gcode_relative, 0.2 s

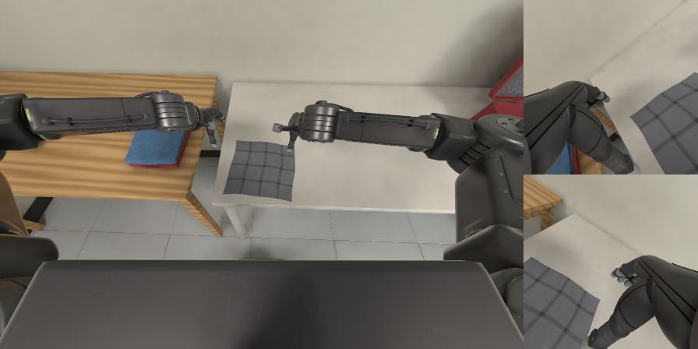R 505 -88 961, 9 16 -98, 99 -14 7, 81, tips 13 -12 102, 18 89 104, 3 91 105, -10 91 102, -24 89 85. L 521 136 963, 4 -17 -98, -99 14 -7, 81, tips 13 12 102, 18 -90 103, 3 -91 104, -10 -91 101, -24 -88 85. Base. Head 0 60. Camera 120 1 1396, 50 0 -87, 0 -100 0

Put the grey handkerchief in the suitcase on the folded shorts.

T1 G91 G1 X0.1 Y-0.7 Z-19.2
T2 G91 G1 X0.2 Y0.0 Z-20.3
